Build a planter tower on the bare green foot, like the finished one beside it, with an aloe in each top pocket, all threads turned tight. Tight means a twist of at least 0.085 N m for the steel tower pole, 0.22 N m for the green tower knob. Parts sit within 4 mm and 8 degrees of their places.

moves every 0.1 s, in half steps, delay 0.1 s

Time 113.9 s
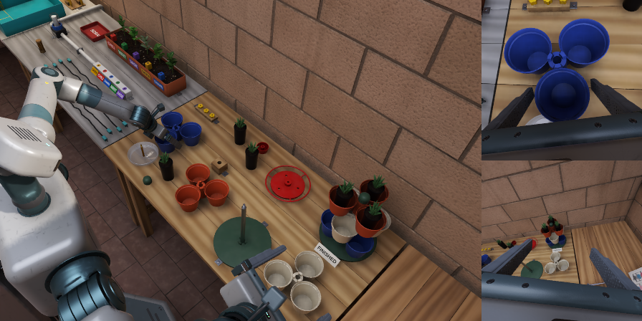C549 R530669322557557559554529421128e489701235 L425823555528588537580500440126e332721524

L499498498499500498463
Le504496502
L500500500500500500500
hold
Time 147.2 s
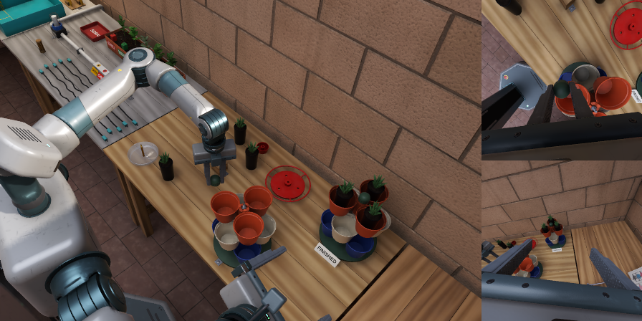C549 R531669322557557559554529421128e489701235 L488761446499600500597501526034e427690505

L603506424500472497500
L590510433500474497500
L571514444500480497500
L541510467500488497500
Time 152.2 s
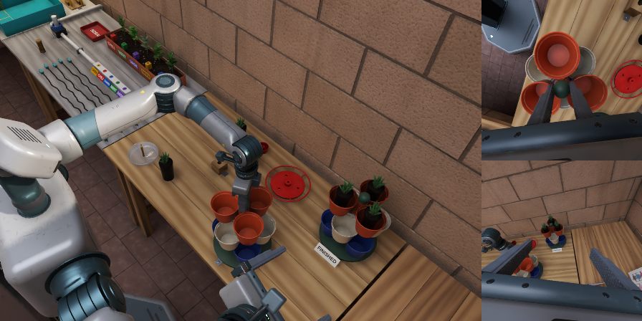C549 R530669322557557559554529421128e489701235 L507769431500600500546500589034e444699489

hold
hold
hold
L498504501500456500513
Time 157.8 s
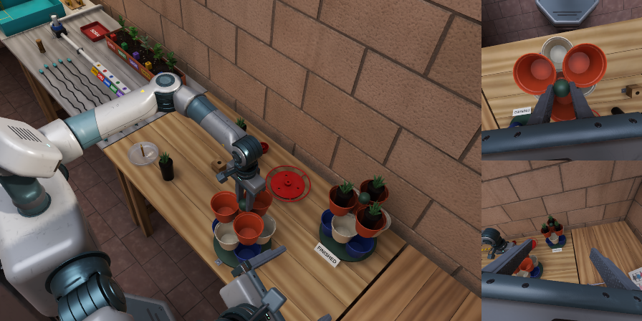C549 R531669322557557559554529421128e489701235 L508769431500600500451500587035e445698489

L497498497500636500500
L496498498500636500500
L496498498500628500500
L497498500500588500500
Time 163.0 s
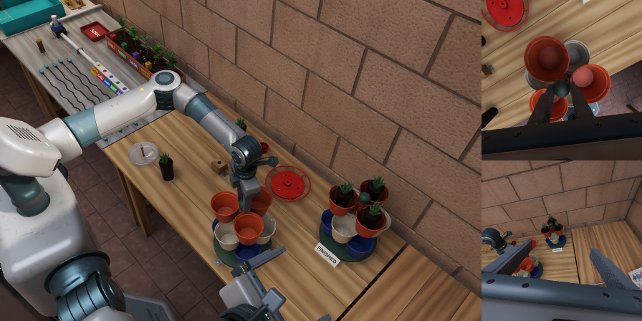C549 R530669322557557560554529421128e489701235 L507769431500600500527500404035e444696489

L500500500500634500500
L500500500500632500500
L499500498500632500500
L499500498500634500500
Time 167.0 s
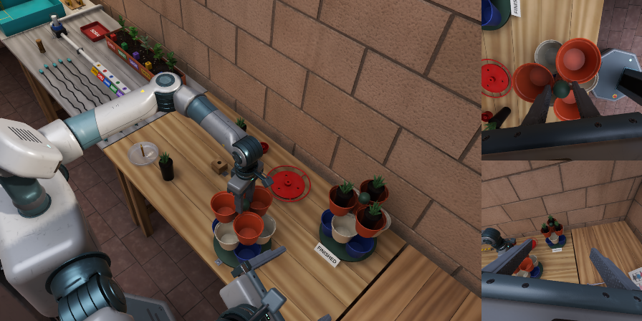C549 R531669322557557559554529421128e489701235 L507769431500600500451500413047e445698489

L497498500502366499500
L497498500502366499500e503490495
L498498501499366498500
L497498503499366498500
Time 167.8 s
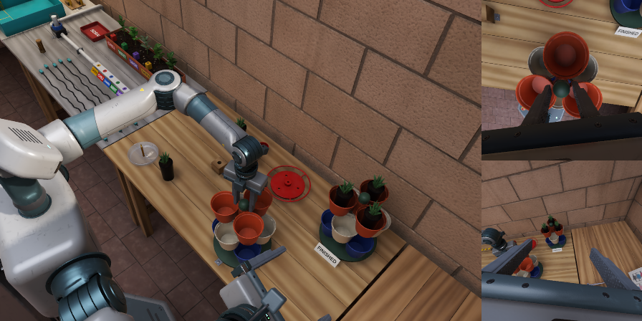C549 R531669322557557559554529421128e489701235 L507769431500600500595500468047e444696488

L497498500500366500500
L497498500502382499460
L497498500502458499460
L496498501500546500460
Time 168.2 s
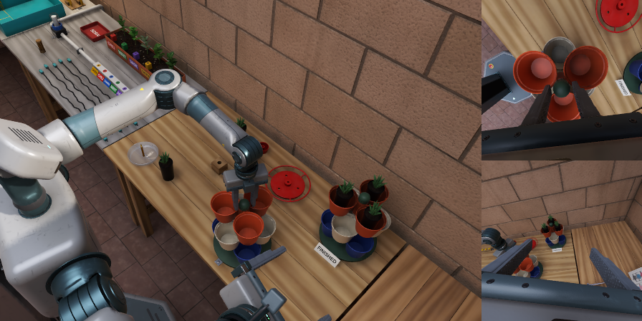C549 R531669322557557559554529421128e489701235 L507769431500600501594500534035e445695488

L497498503500608500490
L497498503500628500490
L497498500500632500490
L498498501500634500500
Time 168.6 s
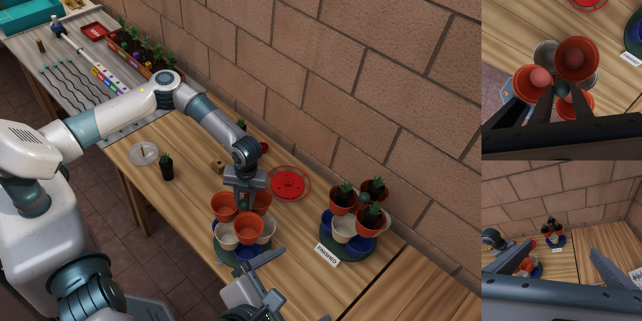C549 R531669321557557559554529421128e489701235 L507769431500600500593500464035e444696489

L498498501500634500500
L498498501500634500500e503500497
L498498501500634500500
L498498501501634502500
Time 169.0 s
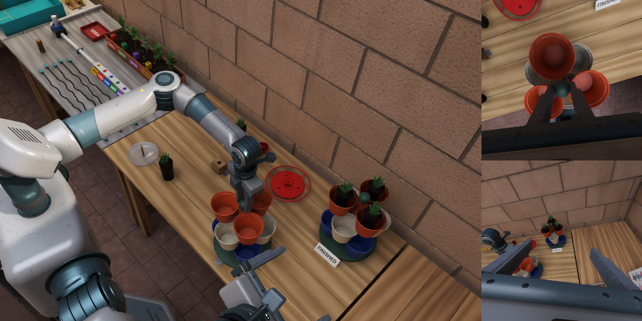C549 R530669322557557559554529421128e489701235 L507770431500600500546500411035e444697489

L500498500501634502500
L500498500500632500500
L499498498500632500500
L499498498500634500500
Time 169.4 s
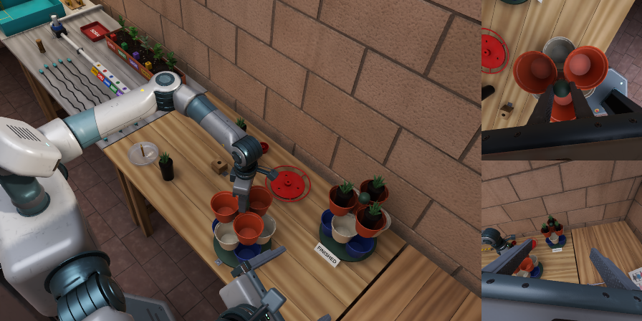C549 R531669322557557559554529421128e489701235 L507770431500600500456500410035e444698489

L499498498500634500500
L499498498500634500500
L499498498500634500500
L499498498500634500500
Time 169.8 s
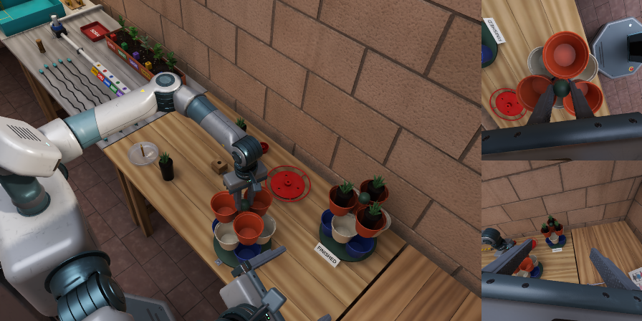C549 R531669322557557559554529421128e489701235 L507770431500600500408500462035e444698489

L497498497500634500500
L497498497500634500500
L497498497500634500500
L497498497500634500500
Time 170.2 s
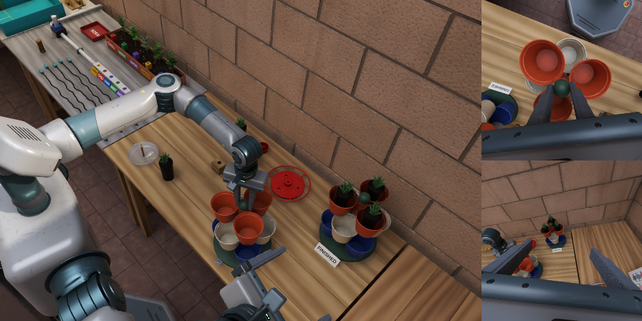C549 R531669322557557559554529421128e489701235 L507770431500600500409500542035e444699489

L497498497500634500500
L496498498500634500500
L496498498500634500500
L496498498500634500500
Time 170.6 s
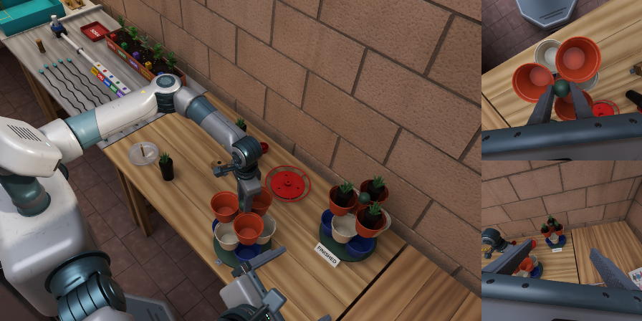C549 R531669322557557559554529421128e489701235 L508770431500600500480500598035e444700489

L496498498501632502500
L496498498501626502500
L494498500501588502500
hold
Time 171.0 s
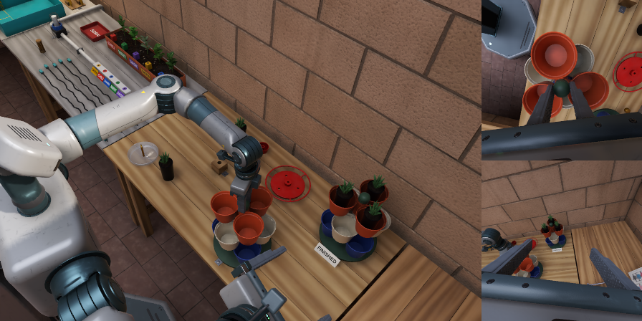C549 R531669322557557559554529421128e489701235 L508770431500600500547500588035e444700489

L496498501
L496498501500502500500
hold
hold
L497498500500454500512e505492493
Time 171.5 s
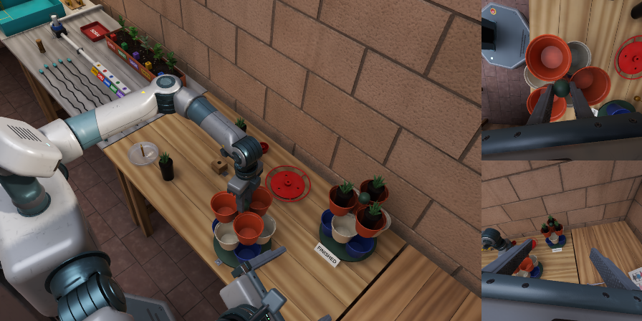C549 R531669321557557559554529421128e489701235 L507770431500600500556500583035e444700489

L497498500500408500500
L497498500500376500500
L496496501500368500500
L496498501500368500500
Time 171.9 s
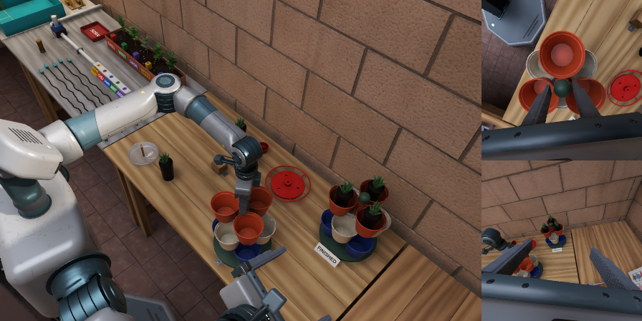C549 R531669321557557559554529421128e489701235 L507770431500600500495500600047e444699489

L497498503500366500500
L498498501500366500500
L497498500500366500500
L497498500502368499500
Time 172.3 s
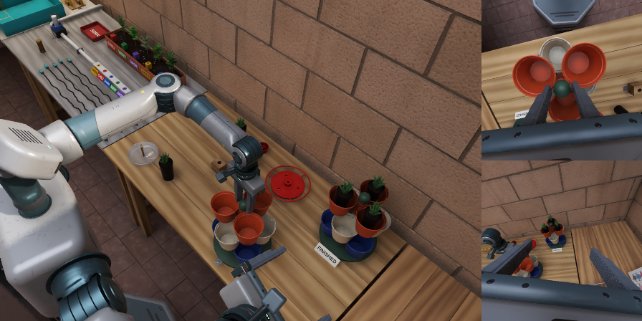C549 R531669322557557559554529421128e489701235 L507770431500600500430500572047e445699489

L497498500502368499500
L497498500500368497500
L497498500499366498500
L496498501499366498500
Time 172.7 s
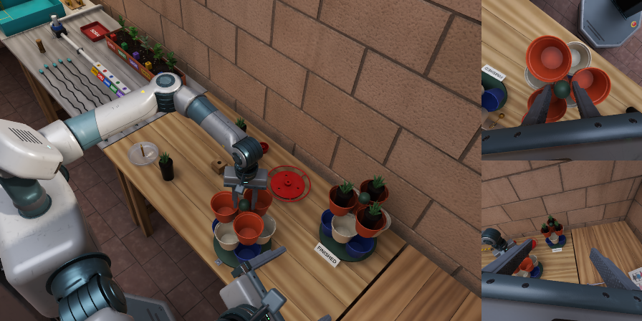C549 R531669321557557559554529421128e489701235 L507770431500600501400500498047e445698488

L497498503499366498500
L498498501500368500500
L497498500500368500500
L497498500500368500500
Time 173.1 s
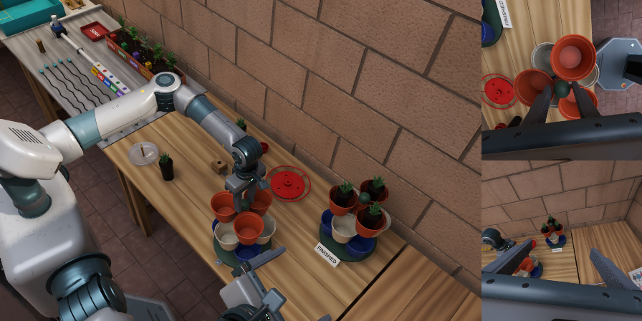C549 R531669322557557559554529421128e489701235 L507770431500600500442500418047e445698488

L497498500502366499500
L496498501502366499500
L497498500502366499500
L497498500499368498500
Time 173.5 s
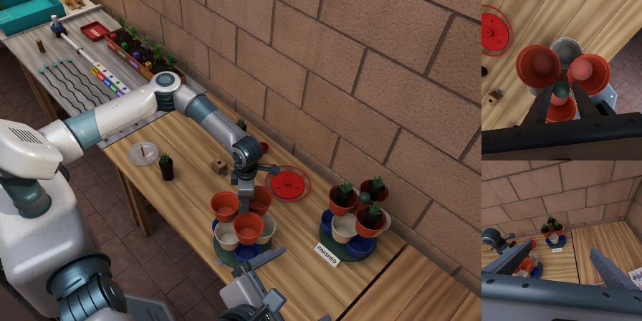C549 R531669322557557559554529421128e489701235 L507770431500600500511500401047e445697488

L497498500499368498500
L497498503500366500500
L497498503500366500500
L497498500500366500500
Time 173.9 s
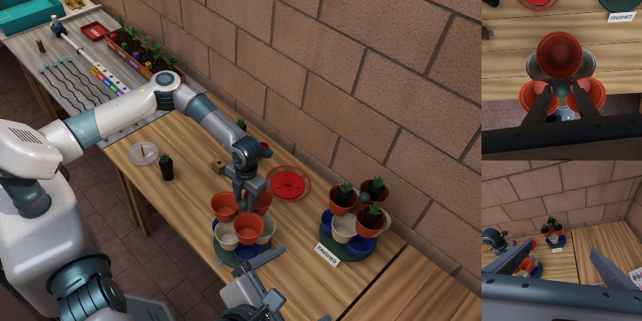C549 R531669322557557559554529421128e489701235 L507770431500600500586500449047e444696488

L497498500500368500500
L497498500500368500500
L496498501500382500460
L496498501500458500460
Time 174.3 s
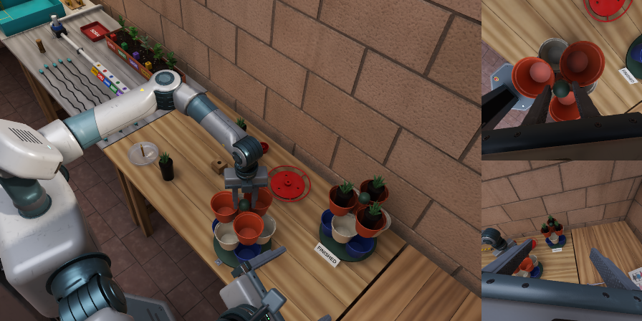C549 R531669321557557559554529421128e489701235 L508770431500600500598500518047e444696488

L496498501500546500460
L497498500500606500490
L497498500500628500490
L497498500500632500490
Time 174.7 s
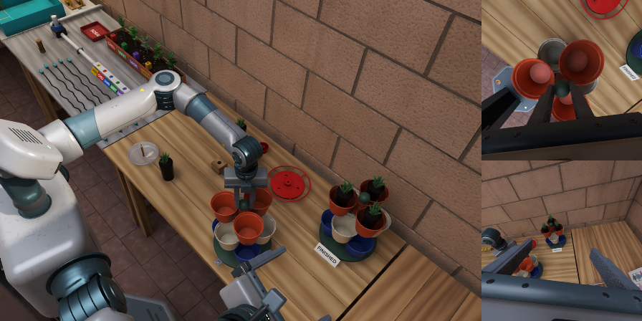C549 R531669321557557559554529421128e489701235 L507770431500600500600500494035e444696488

L497500500500634500500e503504497
L498500501500634500500
L498500501500634500500
L498500501500632500500
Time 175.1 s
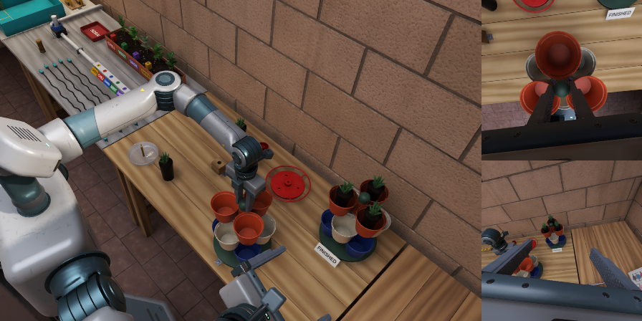C549 R530669322557557559554529421128e489701235 L507770431500600500563500422035e445697488

L498500501500632500500
L498500501500632500500
L499500498500634500500
L499500498500634500500
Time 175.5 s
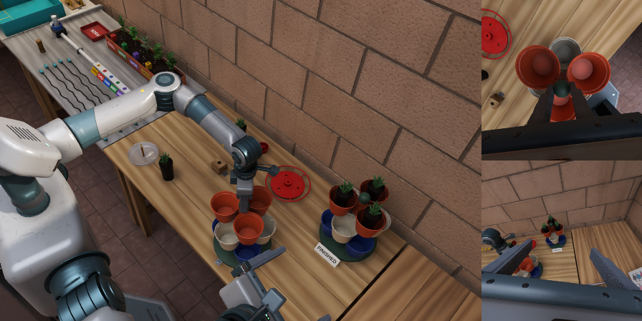C549 R530669322557557559554529421128e489701235 L507770431500600500476500403035e444698489

L499500498500634500500
L499500498500634500500
L499500498500634500500
L499500498500634500500
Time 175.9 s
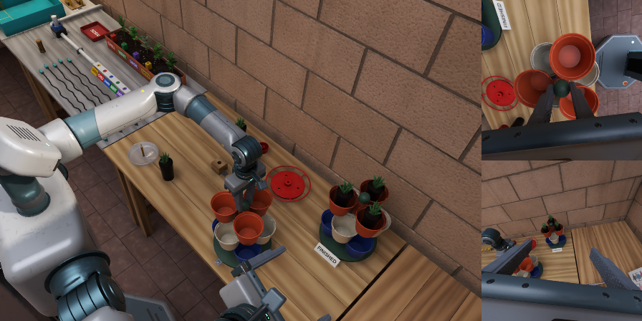C549 R531669322557557559554529421128e489701235 L507770431500600500418500443035e444699489

L497500497500626500500
L497500497500590500500
hold
hold
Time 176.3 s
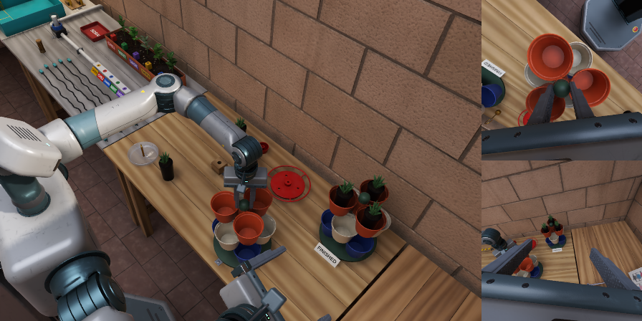C549 R531669322557557559554529421128e489701235 L507770431500600500400500506035e445699489

L497500500500506500500
hold
hold
L497500500500504500525
hold
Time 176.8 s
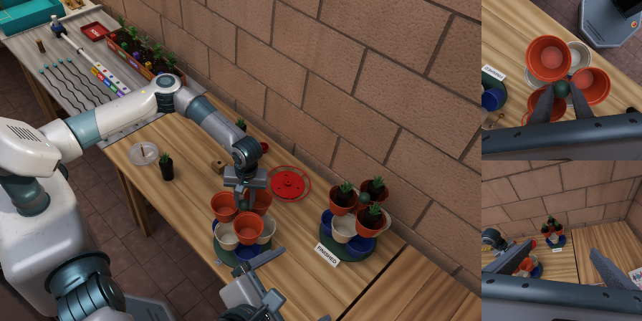C549 R531669321557557559554529421128e489701235 L507770431500600500400500508037e445699489

hold
hold
hold
hold
hold
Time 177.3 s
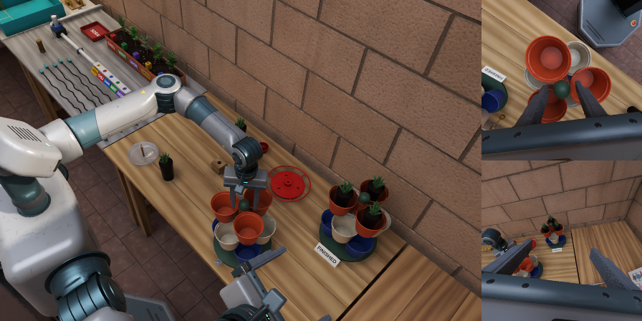C549 R531669321557557559554529421128e489701235 L507770431500600500400500509060e445699489

L498466507499496498500
L497436515497490500506e492460507
L499430535494478500500
L498450552490466501505
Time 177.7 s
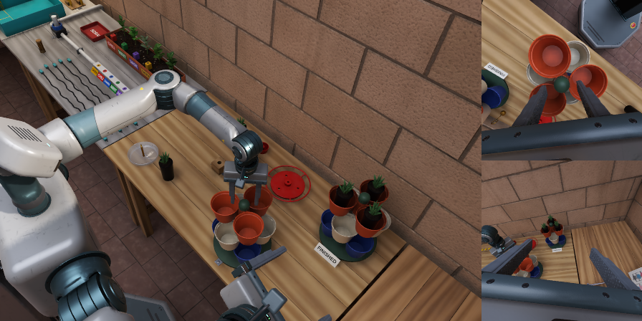C549 R531669321557557559554529421128e489701235 L508762434500600499400500504066e443694490

L498476568489460499500
L498496574487458498504
L496508575487458498500
L496512578487458498505
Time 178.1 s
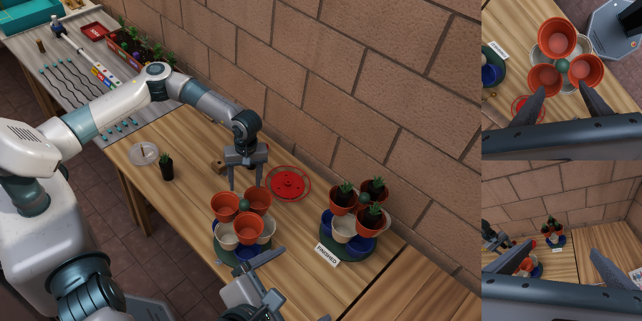C549 R531669322557557559554529421128e489701235 L508760446502600492402500478075e435695499

L496514578489458496500
L497516576490458495503
L497520576490458495500
L497522576489458494503
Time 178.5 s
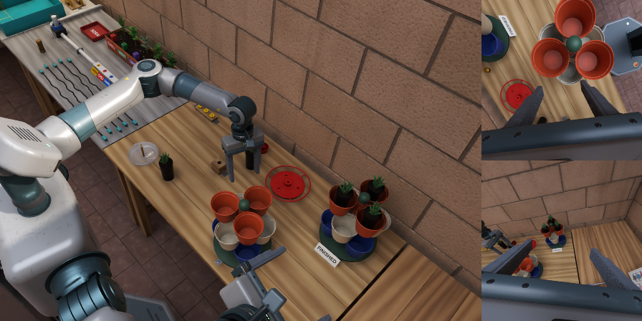C549 R531669322557557560554529421128e489701235 L508763460507599486411500454083e426699507

L497524576489456494500
L497526576491456492503
L497528576492458491500
L500530577492458491500
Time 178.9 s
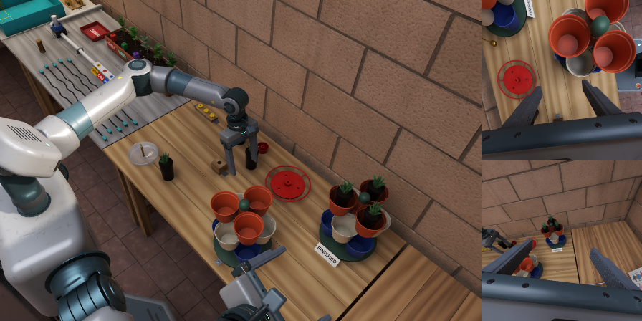C549 R531669322557557559554529421128e489701235 L508768474516597483427500431089e416704514

L499532575492458491500
L500532577494458490504
L500532577494458490500
L499534575494458490500
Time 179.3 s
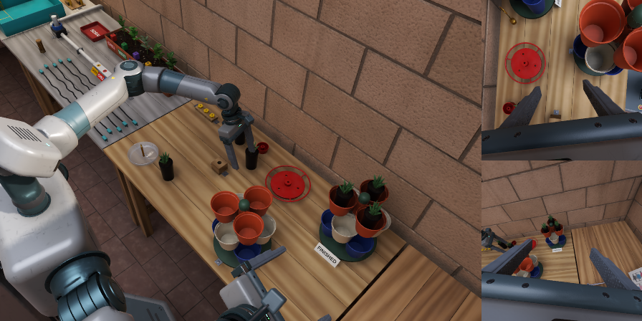C549 R531669322557557559554529421128e489701235 L508773485524596484445500417093e410708517

L499534575495458488500
L497536576496458490503
L500536577498458489500e464516513
L500536577498458489500e467518510
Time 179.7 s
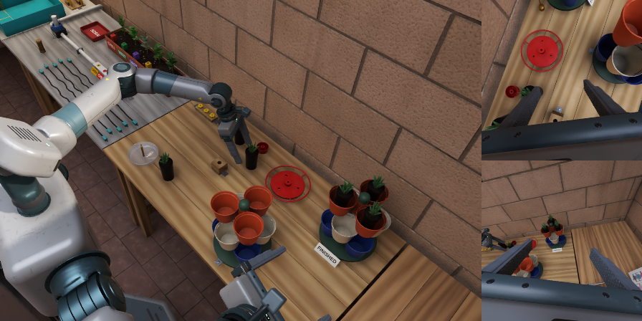C549 R531669322557557559554529421128e489701235 L508781501535593489472500404096e400713521

L499536578499458487500
L499536578499458487503
L499536578499458487500
L497534576499458487500
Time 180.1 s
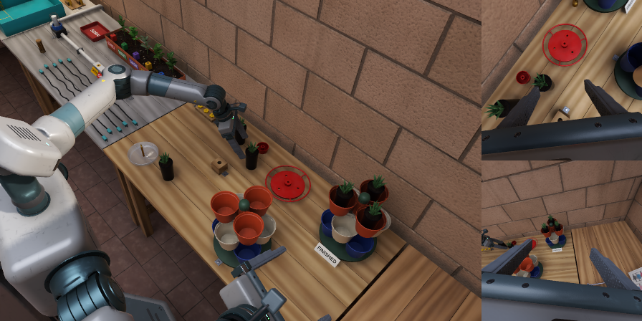C549 R531669322557557559554529421128e489701235 L509788515543590499498500400099e395717523

L497530566501464489500
L496524554501472492500
L498514534500482494500
hold
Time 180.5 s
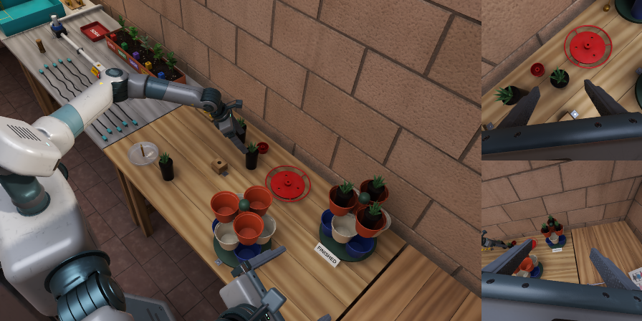C549 R531669322557557559554529421128e489701235 L508793525548588507516499401099e392720523

L498498504502498499500
hold
hold
L513524499
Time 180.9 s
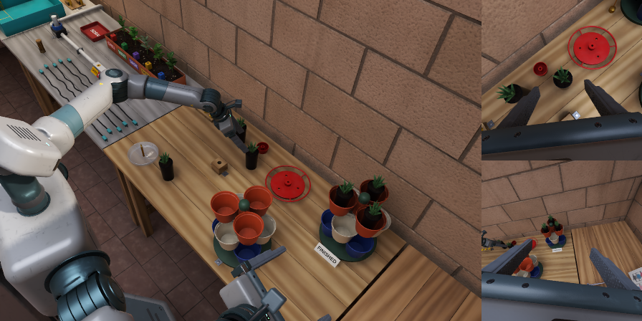C549 R531669322557557559554529421128e489701235 L508793526548587508517500402099e392721523

L528552499500500500491
L541578501
L544584505503500500496
L539574506
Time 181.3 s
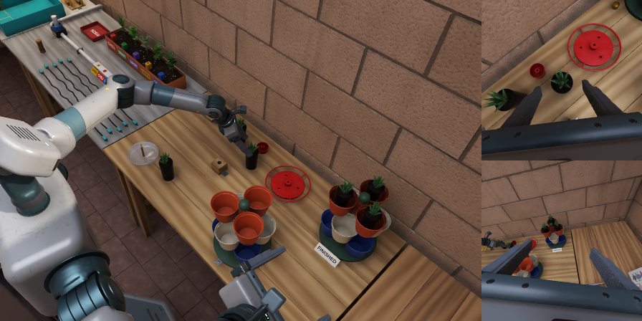C549 R531669322557557559554529421128e489701235 L515804526547588508517500401086e399727519

L531560505502500499500
L517536504
hold
hold
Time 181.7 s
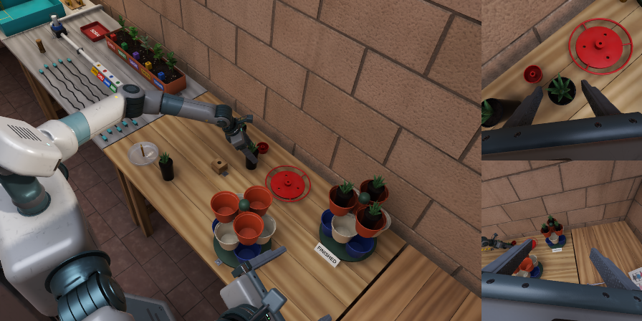C549 R531669322557557559554529421128e489701235 L519813527548588509517500401086e404731515

L497498500500500500469
hold
hold
hold
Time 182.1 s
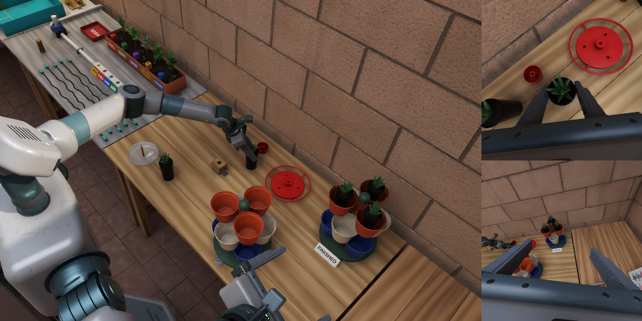C549 R531669322557557559554529421128e489701235 L519813527548588509517500401058e405732515

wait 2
L497464497
L498428491500502500500e496458514
L497390481500506500500
L492378470500510500500
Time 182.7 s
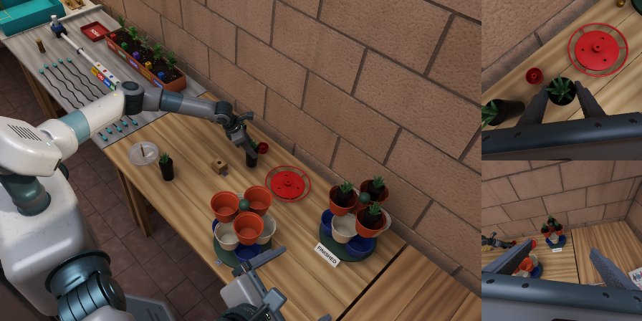C549 R531669322557557559554529421128e489701235 L519805526548587508517500401058e404729516

L488372462500512500500
L490372458500514500500
L492374451500516500500
L497378442499516498500
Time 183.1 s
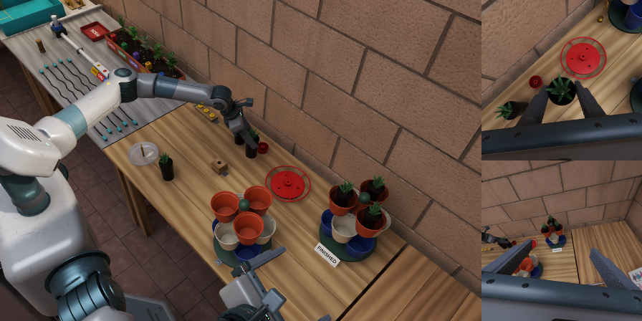C549 R530669322557557559554529421128e489701235 L518783519548587505509501400058e401717520

L498388428499516498500
L500398415500516500500e516450497
L505410403500518500500e529452491
L509418394498516501500
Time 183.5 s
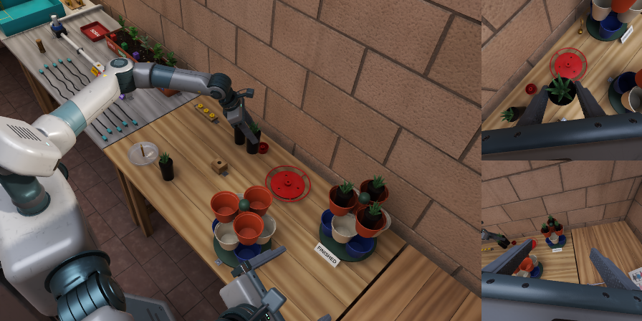C549 R531669322557557559554529421128e489701235 L518764506549587500499501400058e401708521

L509430386498516501500
L511436382500516500500
L513448378500516500500
L514452376500516500500
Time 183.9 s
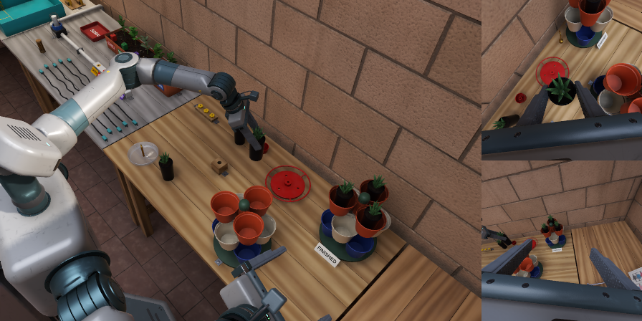C549 R531669322557557559554529421128e489701235 L521750483548588495488501401058e410700517

L515458373497516500500
L515460373499514498500e559470462
L515462373500514500500e561472458
L512464373500516500500e563474453
